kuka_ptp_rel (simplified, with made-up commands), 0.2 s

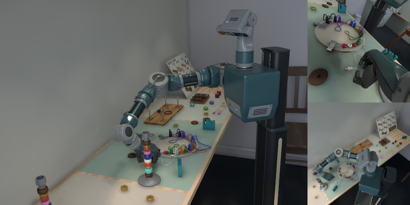R joints 90 2 -118 57 127 -100 -125, 499 -4 9, -1 -25 -97, -100 2 0, 10, tips 18 29 106, 18 65 108, 6 44 74, -10 40 66, -22 39 59. Torso joints 625. Base. Camera 679 1215 699, -17 -93 -32, -98 20 -6

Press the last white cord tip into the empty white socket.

PTP_REL {A1 0.08, A2 0.05, A3 0.12, A4 0.10, A5 -0.01, A6 -0.09, A7 0.10}
GRIP(10.0)
